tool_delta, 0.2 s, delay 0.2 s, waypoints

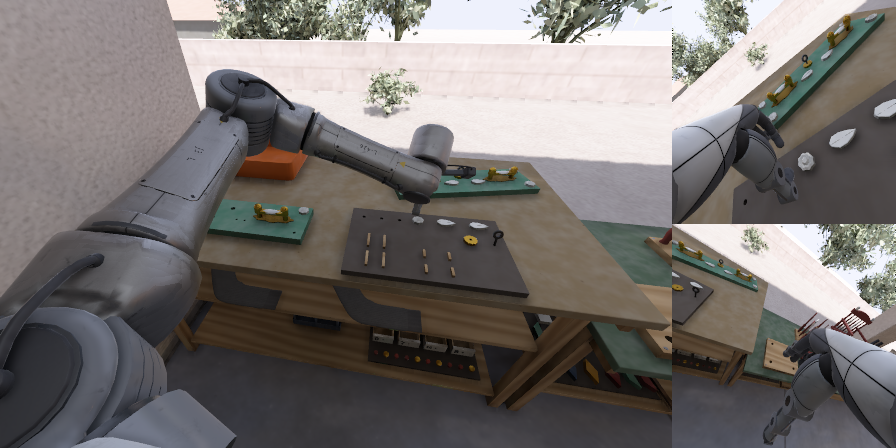R 612 227 82, 0 100 0, 49 0 87, 104, tips 9 -10 133, 25 112 135, 7 113 135, -11 113 131. L 212 414 590, -1 100 0, -17 0 -99, 21, tips 15 -25 122, 17 -77 124, 7 -47 80, -11 -43 71. Base. Head 29 39. Camera 481, 0 63 78, 100 0 0

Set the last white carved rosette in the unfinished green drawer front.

R500500500500500500500 L512500514500500500499t500500500i500500500m500500500r500500500 E499500
